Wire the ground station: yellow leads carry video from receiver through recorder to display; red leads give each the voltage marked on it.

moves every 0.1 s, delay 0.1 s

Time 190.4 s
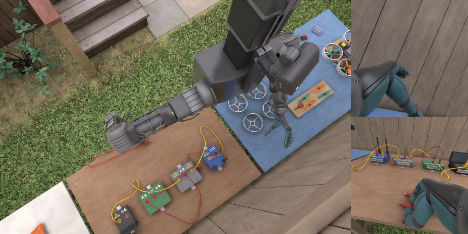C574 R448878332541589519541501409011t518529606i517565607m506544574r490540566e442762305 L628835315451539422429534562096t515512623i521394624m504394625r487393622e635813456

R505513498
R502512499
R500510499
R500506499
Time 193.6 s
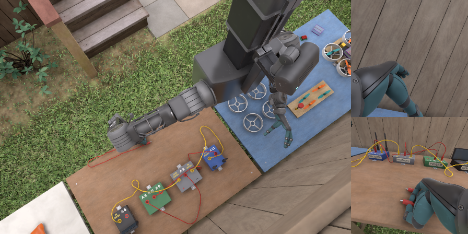C574 R450885330542589518540500408002t519535605i519560606m506545565r490542558e442767306 L627835315451539422429534562096t515512623i521394624m504394625r487393622e635813456

R502495501t501518490i503484492r500500501
R501489500t502522486i504480487m500499500r499500500
R500484498499499500500t502518490i503484490m500501498r500501498
R501479495496498502500t502514492i503486492m500500497
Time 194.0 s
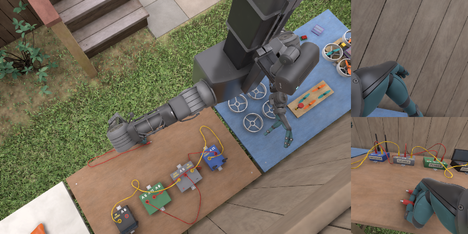C574 R450882330541589518540500408000t518537605i518559607m506544565r490542558e442765306 L628835315451539422429534562096t515512623i521394624m504394625r487393622e635814456

R502477493493496503500t501511494i502488494r500501498
R503476489489494505500m500500499
R505476485485492507500
R507477479481491510500
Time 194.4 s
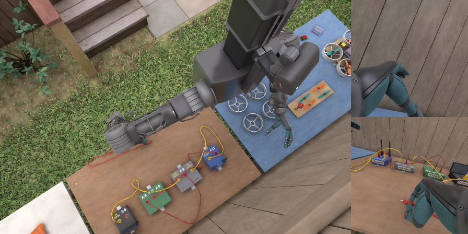C574 R451872326535593509547492412000t518537605i518558607m506545563r490543556e442756303 L627835315451539422429534562096t515512623i521394624m504394625r487393622e635813456

R508480475479490512500
R509484472478489513500i502488493e502478500
R509487471478489514500t502514492i503486491
R509489470479490514500t502517489i504483489
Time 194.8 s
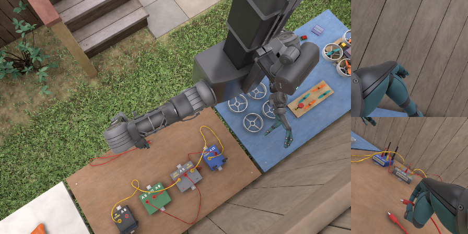C574 R453864314517597483562476425000t518537605i518558607m506545563r490543556e444746301 L627835315451539422429534562096t515512623i521394624m504394625r487393622e635813456

R510491469480491515500t502519487i504481487
R510493468480492516500t502516490i504484489m500501499r500500499
R511495468480492517500t501512493i503487492
R511496467481492517500
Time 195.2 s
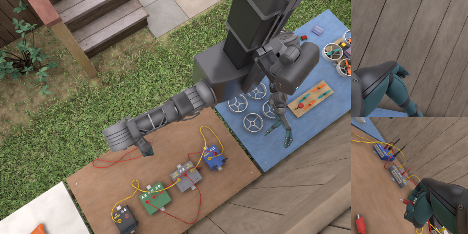C574 R457860300499590456576473441000t518538605i518558607m506545562r490543555e444740302 L627835315451539422429534561096t515512623i521394624m504394625r487393622e635813456

R512497466481493518500t501511494i503488493
R512498465482494518500
R513499464483494518500m500499501r500500501
R513500462484495518500
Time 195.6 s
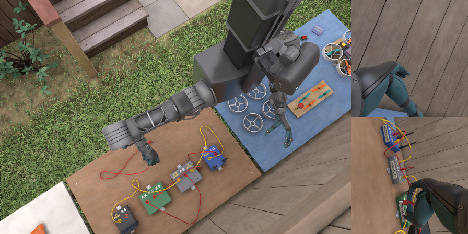C574 R461858284482572433587481455000t517538606i526556606m506546562r490543555e444740302 L628835315451539422429534561096t515512623i521394624m504394625r487393622e635813456

R515501460485496518500
R516503458487496517500t505511493
R517505457489497514500
R517506460493498509500t506514491i495488491
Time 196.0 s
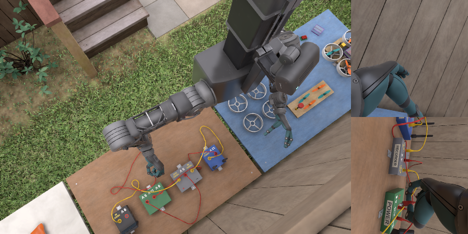C574 R466858266470551419593496463000t516538606i527556606m506545563r490543556e444743302 L628835315451539422429534561096t515512623i521394624m504394625r487393622e635813456

R516506465t506517489i495485490
R512505472t506520487i498482487
R509504478i503482488
R507503485t500517491i503484491m500501499r500501499
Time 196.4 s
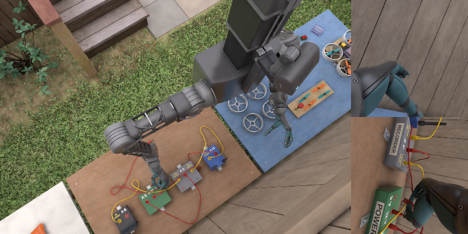C574 R472860252468546417593500464000t520538605i519558607m506545563r490543556e443748302 L627835315451539422429534561096t515512623i521394624m504394625r487393622e635813456

R505502490t499512494i502488494
R503502494r500500499
R501501496t501513493i503487493r500499500
R501500498
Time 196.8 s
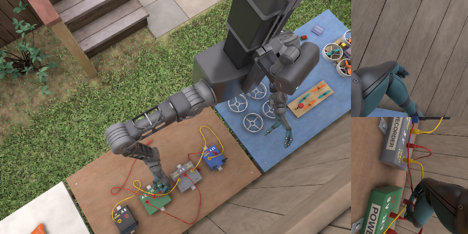C574 R474861248468546417593500464000t518538606i518558608m506546562r490544555e443750301 L628835315451539422429534562096t515512623i521394624m504394625r487393622e635813456

hold
hold
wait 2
R500501499498500501500
R500502499496500503500
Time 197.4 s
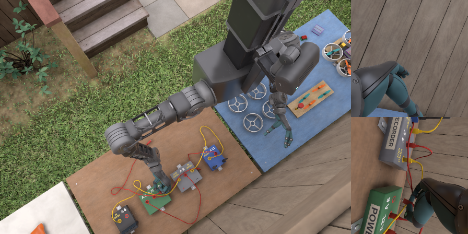C574 R474861247468545417593500464000t518538606i518558608m506546562r490543555e443750301 L627835315451539422429534562096t515512623i521394624m504394625r487393622e635813456

R500503500494500503500
R499503500494500504500
R500504499493500504500
R500503499493500504500
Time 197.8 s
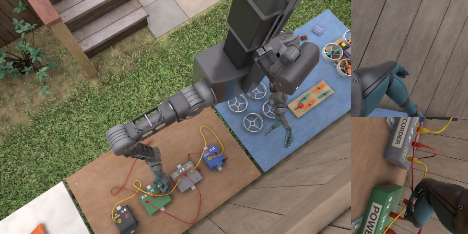C574 R474862247466537414593501464000t518538606i518558608m506546562r490543555e444754301 L627835315451539422429534562096t515512623i521394624m504394625r487393622e635813456

R500503500494500503500
R499502499494500503500
R500502499496500503500
R500501499498500502500
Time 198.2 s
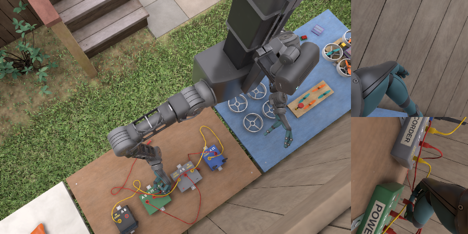C574 R474862247464527411593503464000t518538606i518558608m506546562r490543555e444759300 L627835315451539422429534562096t515512623i521394624m504394625r487393622e635813456

hold
hold
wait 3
R500502500
R500503500499500499500
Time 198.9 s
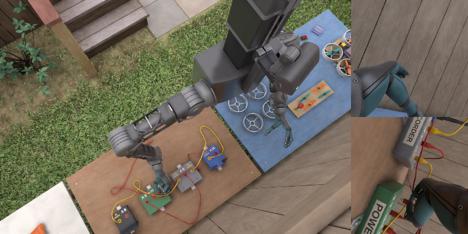C574 R474863247464526410593503464000t518538606i518558608m506546562r490543555e444760300 L627835315451539422429534562096t515512623i521394624m504394625r487393622e635813456

R501503500
R500503500
R500503500
R500503500
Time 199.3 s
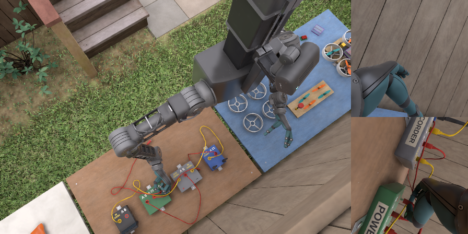C574 R474864247464525410593502464000t518538606i518558608m506546562r490543555e444762300 L628835315451539422429534562096t515512623i521394624m504394625r487393622e635813456

R500504500
R500504500
R500503500
R500503500t502515491i503486491m500499501
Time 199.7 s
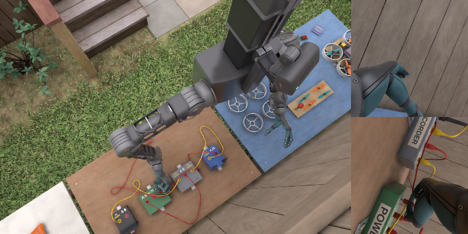C574 R474865247464525410593502464000t518538606i518558608m506546562r490543555e444763300 L627835315451539422429534562096t515512623i521394624m504394625r487393622e635813456

Rt502517489i503483489
Rt503520487i504481487
Rt504522485i505478485
Rt504524482i505476482
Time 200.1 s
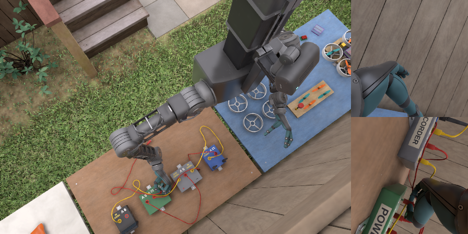C574 R474866247464525410593502464000t517538605i519558608m506545563r490543555e445764300 L628835315451539422429534562096t515512623i521394624m504394625r487393622e635813456

Rt505527480i506475480
hold
R500501500
hold
hold
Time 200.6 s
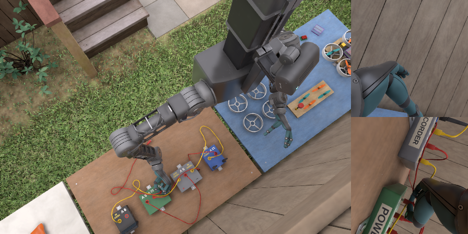C574 R474866247464525410593502464000t517538606i518558608m506545563r490543555e444764300 L627835315451539422429534562096t515512623i521394624m504394625r487393622e635813456

hold
R500502500
R500504501
R500506503
R500508505
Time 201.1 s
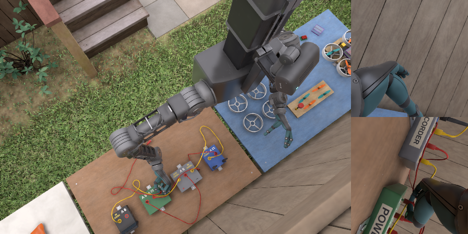C574 R474866247464525410593502464000t517539605i518558608m506545563r490543555e445764300 L627835315451539422429534562096t515512623i521394624m504394625r487393622e635813456

R500509505
R500509506
R500510507
hold
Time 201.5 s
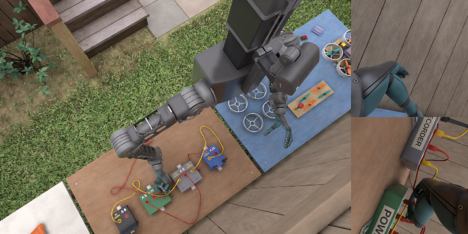C574 R474867247465525410593501464000t515539605i518559608m506545563r490543555e445766300 L627835314451539422429534561096t515512623i521394624m504394625r487393622e635813456

R500508506
R500508506t507526479i507473479
hold
R500508507
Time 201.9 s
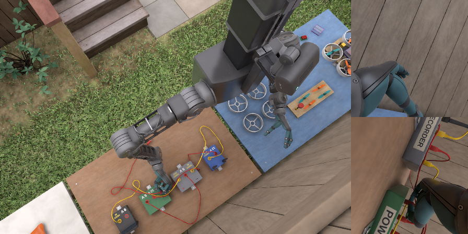C574 R474868247465524410593501464000t515539605i518559608m506545563r490543555e445767300 L627835314451539422429534561096t515512623i521394624m504394625r487393622e635813456

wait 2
R500505504
R500503503503501500500
R500501501505501499500
R500499500507500499500
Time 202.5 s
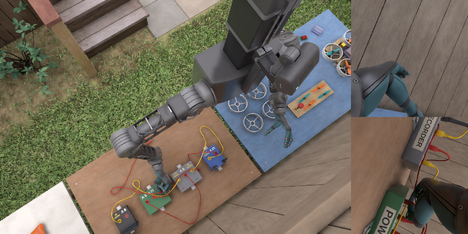C574 R474868247464527411593501463000t515539605i518559608m506545563r490543555e445766300 L627835315451539422429534561096t515512623i521394624m504394625r487393622e635813456

R500499500507500498500
R500499500506500498500
R500499501505500498500
Rt505524481i506475481
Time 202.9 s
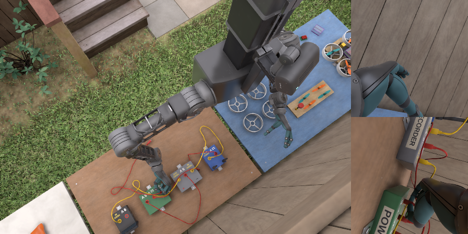C574 R474868247465536413593502464000t516539606i518559608m506545563r490543555e444761300 L627835315451539422429534562096t515512623i521394624m504394625r487393622e635813456

Rt506527479i507473479
hold
Ri507473478
Rt506527478
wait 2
Rt505524481i506475481m500500501r500500501
Rt503512492i503486490m500499505r500498505
Rt501497500i500500498m500499509r500500507
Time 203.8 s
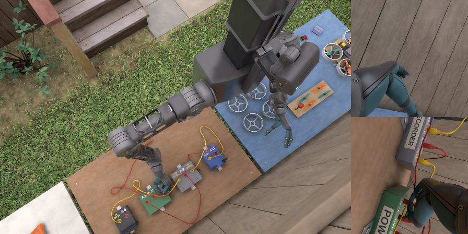C574 R474868247465537414593502464000t517539606i518559608m506545563r490543556e444760300 L628835315451539422429534562096t515512623i521394624m504394625r487393622e635813456

Rt501491500i499506499m500501508r500498508
Rt500490501i498507500m500500506r500498507
Rt500491501m500500502r500498504
Rt500497500i499504500m500500502
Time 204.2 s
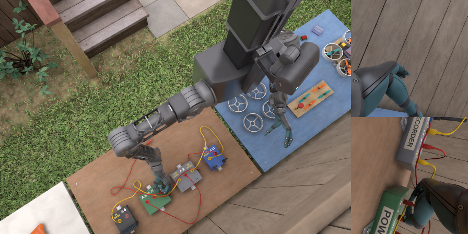C574 R474868247465537414593502464009t518530606i518564607m506544573r490540565e444760300 L627835315451539422429534562096t515512623i521394624m504394625r487393622e635813456

Rm500500501
Rt500502500
Rt500501500
R500500501i500500501
R501499503i500499501
R501499509
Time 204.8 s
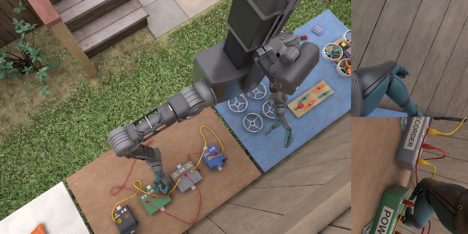C574 R474868248465537414593502464011t518529606i517567608m506544574r490540566e444760300 L627835315451539422429534562096t515512623i521394624m504394625r487393622e635813456

R501498514i500498500
R501496522
R500494531
R497491538503500497500
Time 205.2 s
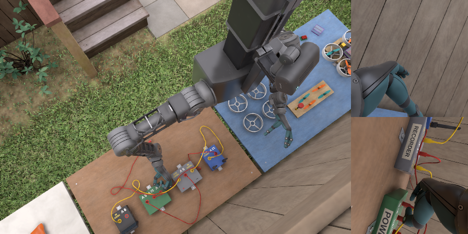C574 R475866255465537414593502464010t518529606i517565608m506544574r490540566e444759300 L628835315451539422429534562096t515512623i521394624m504394625r487393622e635813456

R494489543508499492500
R490488542512499487500
R486488539516499484500
R484490536518499483500
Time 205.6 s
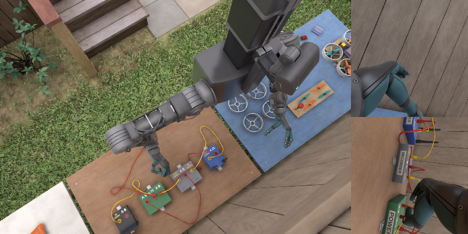C574 R472863273473553419593494464010t518529606i517565608m506544574r490540566e443752301 L627835315451539422429534562096t515512623i521394624m504394625r487393622e635813456

R484492533520500482500
R483493531521500482500
R482494529522501483500
R482496527523502484500e503484502
